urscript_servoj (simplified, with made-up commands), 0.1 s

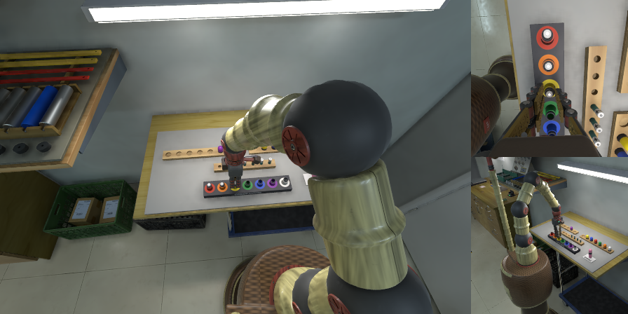R joints -27 4 34 108 0 34 -70, 436 210 84, 0 0 -100, 99 12 0, 23. Torso joints 286. Camera 47 196 860, 55 2 -83, 3 -100 0
servoj([-0.4744, 0.0770, 0.5962, 1.8804, 0.0036, 0.5863, -1.2157])
rq_move(211)
set_torso([0.286])

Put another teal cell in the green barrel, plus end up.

servoj([-0.4740, 0.0719, 0.5907, 1.8806, 0.0035, 0.5970, -1.2166])
